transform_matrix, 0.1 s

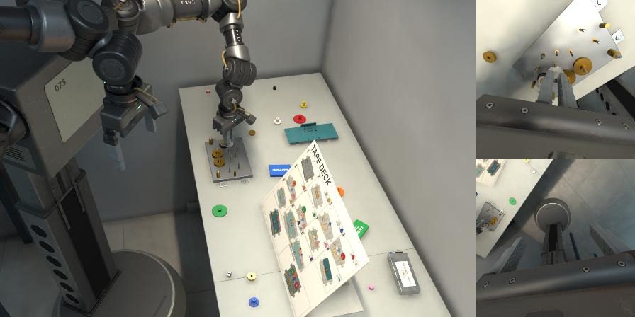R 364 -131 554, 0 0 -100, 0 -100 0, 110. L 327 408 83, -1 0 -100, -35 -94 0, 10. Base. Camera 825 -687 1231, -27 64 -72, 92 40 1
right matrix: 1.000 -0.001 0.000 0.364 -0.001 -1.000 0.000 -0.131 0.000 0.000 -1.000 0.554; gripper: 0.110
left matrix: 0.937 -0.348 -0.007 0.327 -0.348 -0.937 0.002 0.408 -0.007 0.000 -1.000 0.083; gripper: 0.010
base: 0.000 0.000 0.000

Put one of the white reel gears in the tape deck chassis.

right matrix: 1.000 -0.001 0.000 0.364 -0.001 -1.000 0.000 -0.130 0.000 0.000 -1.000 0.554
left matrix: 0.937 -0.348 -0.007 0.327 -0.348 -0.937 0.003 0.409 -0.007 0.000 -1.000 0.079; gripper: 0.000
